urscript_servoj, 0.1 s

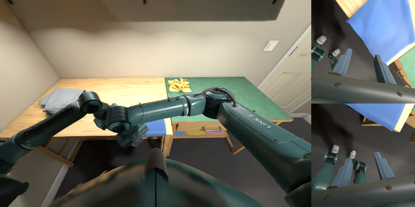R joints 75 -4 -95 100 68 -101 65, 327 69 961, 16 -18 -97, 60 -76 24, 47. L joints 36 49 -46 121 58 -87 -82, 413 180 957, 21 -21 -96, 65 -70 30, 48. Torso joints 479. Base. Head 0 45. Camera 111 0 1409, 71 0 -71, 0 -100 0
servoj([1.3167, -0.0650, -1.6552, 1.7407, 1.1935, -1.7649, 1.1359]) # right
rq_move(147) # right
servoj([0.6336, 0.8603, -0.8070, 2.1203, 1.0107, -1.5258, -1.4279]) # left
rq_move(145) # left
set_torso([0.479])
set_base([0.000, 0.000, 0.0000])
set_head([0.0011, 0.7868])

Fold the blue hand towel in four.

servoj([1.3178, -0.1132, -1.6552, 1.6853, 1.2358, -1.7442, 1.2643]) # right
servoj([0.6886, 0.8251, -0.8438, 2.0638, 1.0488, -1.5580, -1.5724]) # left
set_torso([0.480])
set_head([0.0022, 0.7861])
